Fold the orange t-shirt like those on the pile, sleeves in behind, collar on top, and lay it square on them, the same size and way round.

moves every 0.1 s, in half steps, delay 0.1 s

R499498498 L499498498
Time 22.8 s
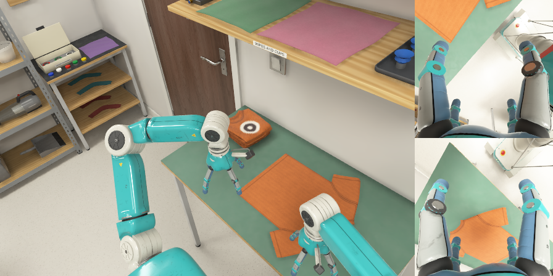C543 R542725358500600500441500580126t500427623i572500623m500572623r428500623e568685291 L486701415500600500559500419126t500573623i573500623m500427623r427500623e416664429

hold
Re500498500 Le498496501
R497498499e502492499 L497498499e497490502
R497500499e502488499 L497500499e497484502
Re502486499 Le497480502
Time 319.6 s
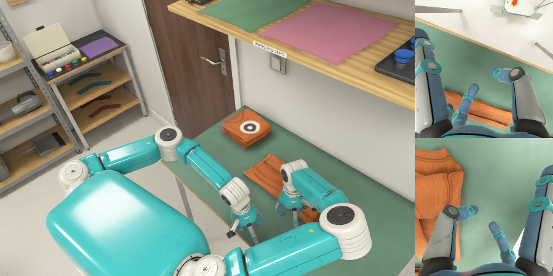C543 R536752418496600500400496491028t500479623i595500610m500521623r404500608e554673353 L501752407517598506406518469028t500521623i593500611m500479623r404500609e438692451

B501523567
B502526564
B503528556
B504530548
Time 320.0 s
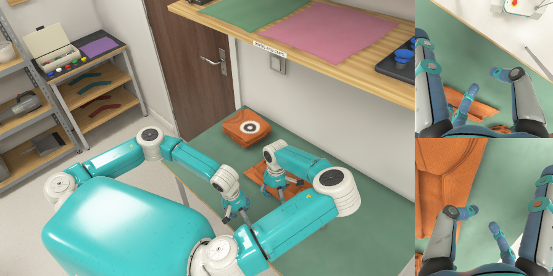C543 R525752439497600499404496472028t500479623i595500610m500521623r404500608e556673378 L493752421515598509414518452028t500521623i593500611m500479623r404500609e423692453

B504532534
R500498498 B504534520
B503535511
L499496494 B505535504
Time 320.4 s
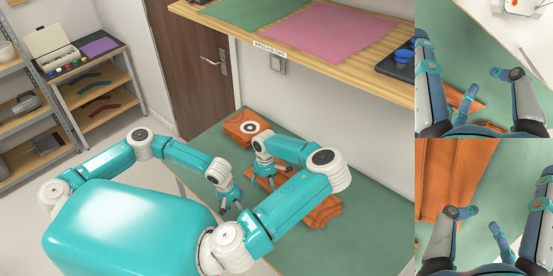C543 R520752447497600499407496465028t500479623i595500610m500521623r404500608e556673388 L490752428515598510418518445028t500521623i593500611m500479623r404500609e418692453

R500496496 B514536502
B527536492
R504502506 B539534482
B550533479
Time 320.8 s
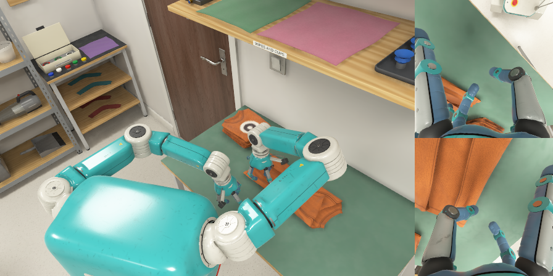C543 R520752460497600499408497461028t500479623i595500610m500521623r404500608e558673404 L491752439514598511420518442028t500521623i593500611m500479623r404500609e417692463

L500496498 B558532478
B563531477
B562530477
B559529477
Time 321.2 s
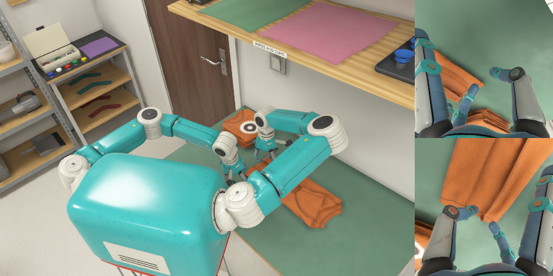C543 R528752484497600499408496461028t500479623i595500610m500521623r404500608e566673427 L499752463514598510420517442028t500521623i593500611m500479623r404500609e425692486

B554529477
B543528476
R500496496 B530528476
B516528476
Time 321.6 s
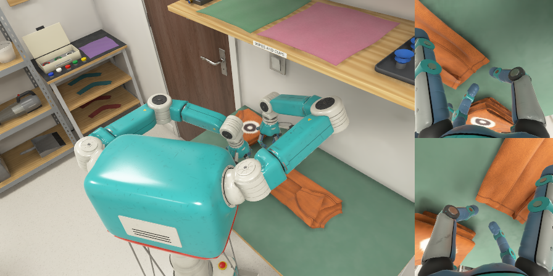C543 R534752500496600499408496461028t500479623i595500610m500521623r404500608e571672443 L504752479514598510420517442028t500521623i593500611m500479623r404500609e431692502

hold
hold
hold
hold
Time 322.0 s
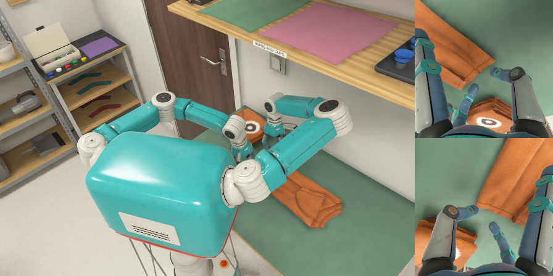C543 R537752497497600499407496464028t500479623i595500610m500521623r404500608e572672439 L507752477515598510418518445028t500521623i593500611m500479623r404500609e434692503

L500498498 B500500500 E493499
E470496
L498496496 E438492
E406488
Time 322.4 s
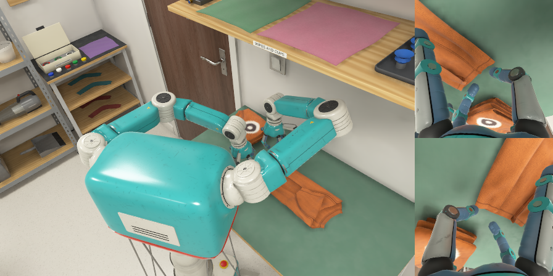C543 R536752496497600499407497465028t500479623i595500610m500521623r404500608e572672438 L506752476515598510418518446028t500521623i593500611m500479623r404500609e434692503

E387485
E386485
E404488
E438492
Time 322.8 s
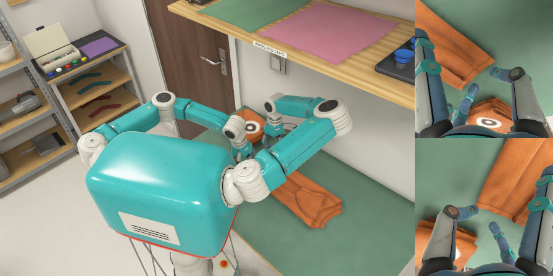C543 R537752496497600499407496465028t500479623i595500610m500521623r404500608e572673438 L506752477515598510418518446028t500521623i593500611m500479623r404500609e434692503

hold
hold
R499496499 L499496499
hold
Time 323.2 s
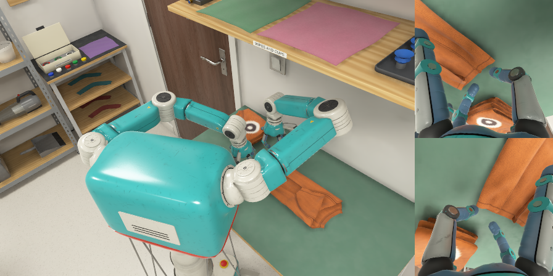C543 R537752497497600499407496465028t500479623i595500610m500521623r404500608e572673439 L507752477515598510418518445028t500521623i593500611m500479623r404500609e434692503

hold
hold
R499504499 L499504499500502500500
R499512499500502500500 L499512499500504500500
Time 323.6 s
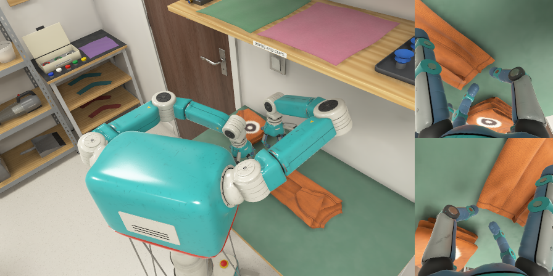C543 R537752497497600499407496465028t500479623i595500610m500521623r404500608e572672439 L507752477515598510418518446028t500521623i593500611m500479623r404500609e434692503

R497520500 L501520499500506500500
R499524501500504500500 L501524499500508500500
R499528501500504500500 L501528499500508500500
R497530500500504500500 L503530500500508500500
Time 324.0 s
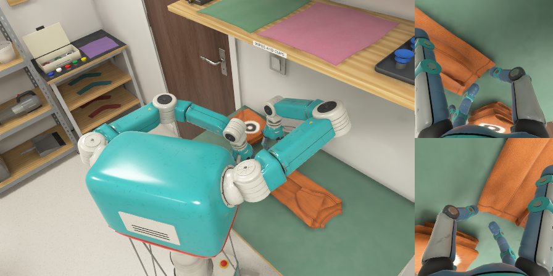C543 R537758497496600499406496467028t500479623i595500610m500521623r404500608e572676440 L507758477515598509415517450028t500521623i593500611m500479623r404500609e434695503

R497530500500504500500 L503532500500510500500e499532496
R499530499500506500500 L501530499500510500500e499534496
R499530499 L500528497500508500500e499530496
R497526500501504499500 L503526497500508500500e497530494
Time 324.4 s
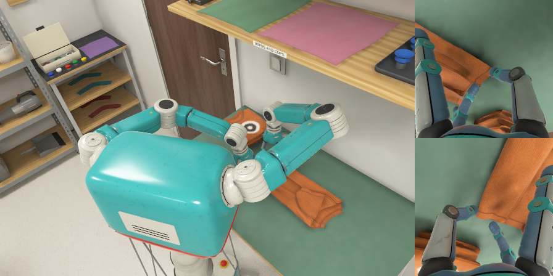C543 R536765498496600499405496470028t500479623i595500610m500521623r404500608e571680442 L507765477515599508412517456028t500521623i593500611m500479623r404500609e434701502

R499520499 L503520497501508499500e497528494
R499514499500502500500 L501514499501506499500e494524497
R499508499500502500500 L499508499
L500502497
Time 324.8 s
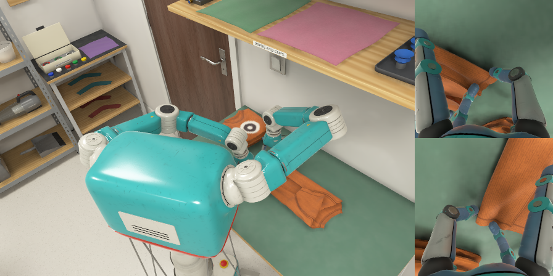C543 R536769498496600499404496472028t500479623i595500610m500521623r404500608e571682443 L508769477516598507410518460028t500521623i593500611m500479623r404500609e433706501

L500498497
hold
hold
R501498499 L499498499
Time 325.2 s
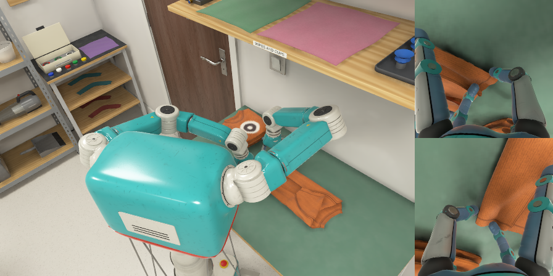C543 R536769498497600499404497472028t500479623i595500610m500521623r404500608e571682443 L508769477516598507410518460028t500521623i593500611m500479623r404500609e433706501

R501502499 L500500500
R500504497 L500502500
R499504499 L500504497
R499502499 L500502497
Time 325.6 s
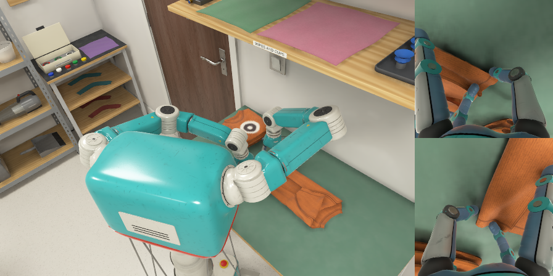C543 R536770498497600499404497472028t500479623i595500610m500521623r404500608e571683443 L508770477516598508410518460028t500521623i593500611m500479623r404500609e433707501

R499502499 L501502499
R499502499 L500502500
R500502497 L499502499
R500502497
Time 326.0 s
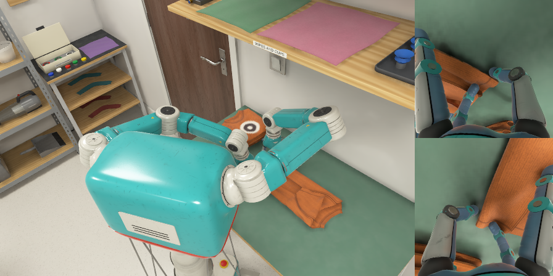C543 R536771498497600499404497472028t500479623i595500610m500520623r404500608e571683444 L508771477516598507410518460027t500520623i593500611m500479623r404500609e433707500

hold
Rm500501501 Lt500501501
hold
Rt500504500i501500499m500498501 Lt500498501i503500497m500504500
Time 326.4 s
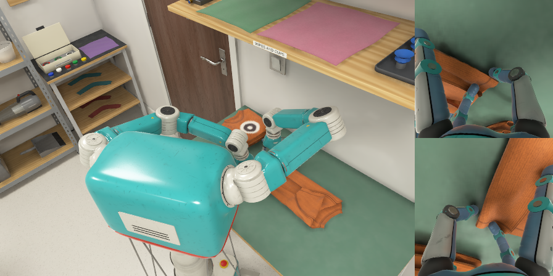C543 R536771498497600499404497472027t500479623i595500610m500520622r404500608e571683444 L508771477516598507410517460027t500520623i593500611m500479623r404500609e433707500

Rt500505500m500497501 L500500500t500496501m500505500
Rm500496500 L501502501t500496500
Rt500505500i502500498m500496500 Lt500495500m500505500
Rt500505500m500496500 Lt500495500m500505500
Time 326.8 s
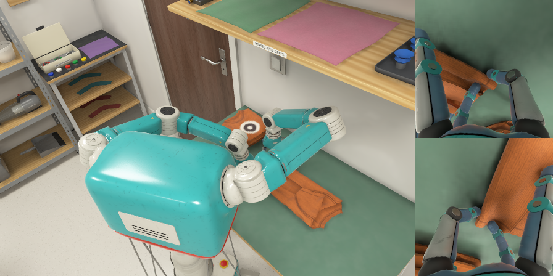C543 R536771498497600499404496472019t500484623i594500610m500516623r404500608e571683444 L508771477516598507410517460018t500515623i593500611m500484623r404500609e433707500

Rt500505500m500496500 Lm500506500
R500502500t500505500m500496501 L501502499t500496500m500506499
Rt500505500m500496501 Lt500496500m500506499
R501504499t500505500m500496501 L499502499t500496500m500507499
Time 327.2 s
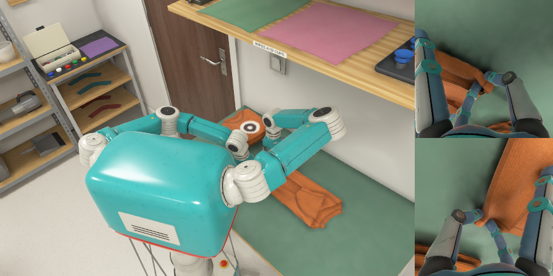C543 R536771498496600499404496472010t500490623i594500610m500513623r404500608e571683444 L508771477516598508410518460009t500510623i593500611m500487624r404500609e434707500

Rt500505500m500500501 Lt500496500
Rt500505500m500501500 L499504499t500495500m500501499
R503504500t500506500 L499504499499500501500t500495500
Rt500506499 Lt500495500
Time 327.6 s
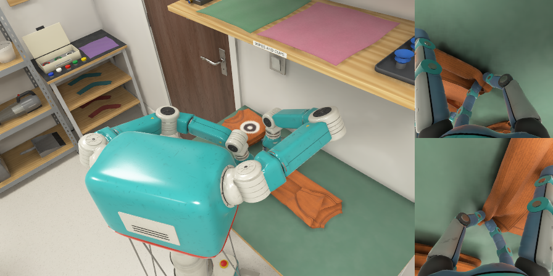C543 R536771498496600499404496472004t500495624i594500610m500512623r404500608e571683444 L508771477516598508410518460004t500505624i593500611m500488624r404500609e433707500

Rt500506499 Lt500494500m500502499
Rt500509494i501500499m500488494r502500502 Lt500497499m500503499
Rt500515489i499500501m500478487r505500504 Lt500492494i502500498m500515493r501500501
Rt500519484i496500503m500471480 L500504500t500485488i499500500m500526484r504500503
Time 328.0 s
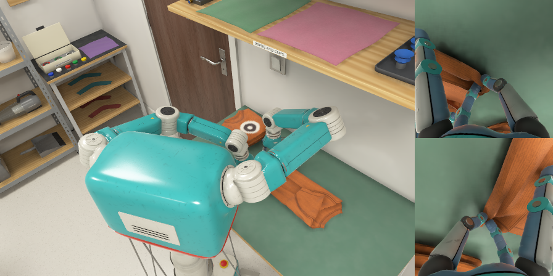C543 R536771498497600499404496472000t500499623i593500611m500512622r405500610e571684444 L508771477516598507410518460002t500502623i593500612m500487624r404500609e433707500

Ri494500504m500472481r505500504 Lt500480485i497500503m500531478r506500505
Ri494500505r505500504 L499502499i496500503m500530479r506500505
Rt500519486i494500504r505500504 Li496500503r505500504
R501504499i494500504r506500504 Lr505500504
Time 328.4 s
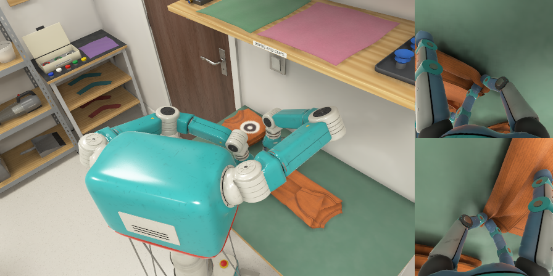C543 R536772498497600499404497472000t500498623i587500616m500511622r411500614e571684444 L508771477516598507410518460000t500502623i588500615m500489623r410500614e433707500

Rr506500504 L499504499i496500503r506500504
Ri495500503r506500504 Li498500502
Ri495500503r506500503
Lr503500502
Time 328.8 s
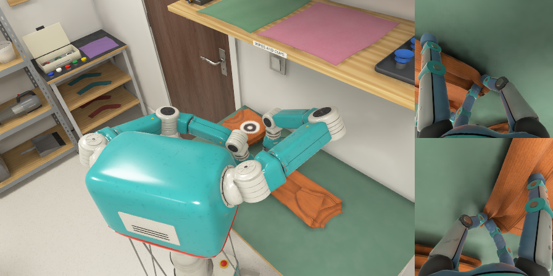C543 R536772498497600499404496472000t500498623i582500619m500511622r417500619e571684444 L508771477516598507410518460000t500502623i584500618m500489623r416500618e433707500

Lr504500502
Rr504500502
Rr504500502 Li501500499
Lr503500501
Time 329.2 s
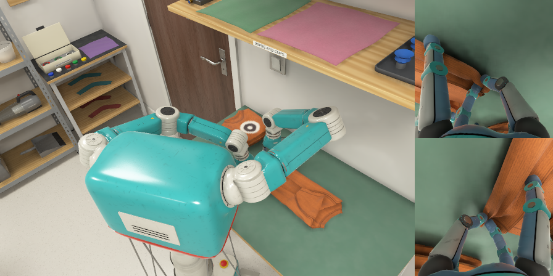C543 R536772498497600499404496472000t500498623i580500620m500511622r422500620e571684444 L508771477516598507410518460000t500502623i583500619m500489623r419500620e433707500

L499502499r503500502
Lr504500502
L500504500
Lr501500500
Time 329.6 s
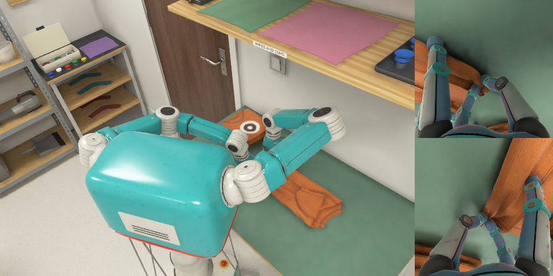C543 R536772498497600499404496472000t500498623i580500620m500511622r424500622e571684444 L508771477516598507410518460000t500502623i580500620m500489623r423500622e433707500

Lr501500500
Lr501500500
hold
hold
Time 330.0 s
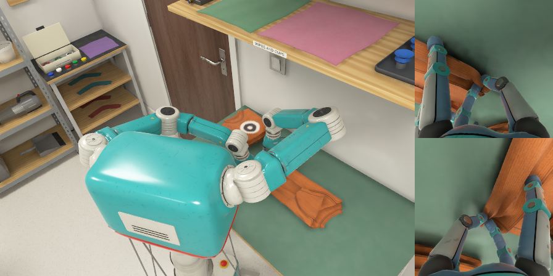C543 R536772498497600499404497472000t500498623i580500620m500511622r424500622e571684444 L508771477516598507410518460000t500502623i580500620m500489623r425500622e434707500

R501498499 L499496499
R501490499 L499490499
R501482499 L500482500
R500474500m500474482 L499474501
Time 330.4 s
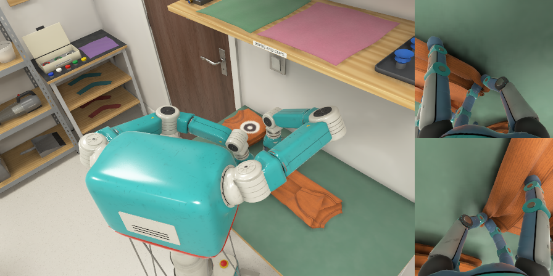C543 R536770498497600499404497472000t500498623i579500621m500510622r424500622e571683443 L508770477516599507410517460000t500502623i580500620m500489623r425500622e434706501

R500470503 L499470501
R499468504 L500468503
R501468504 L500468506
R503468506 L500468508
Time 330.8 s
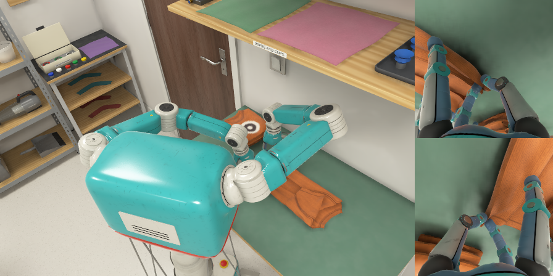C543 R536764499497600499404497472000t500498623i579500621m500510622r424500622e571680442 L508764478516598507410517460000t500502623i580500620m500489623r425500622e433703502

R504470510 L501472510501500501500
R504474510 L503474511
R503478508 L504478510
R503482506 L503484508
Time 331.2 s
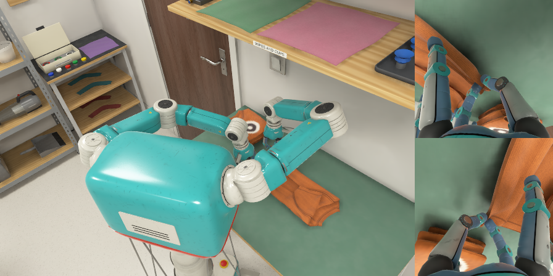C543 R537759501497600499404497472000t500498623i579500621m500510622r424500622e571678442 L509758481515599507410517460000t500502623i580500620m500489623r425500622e433700503

L500490503
hold
R500498500
hold
hold
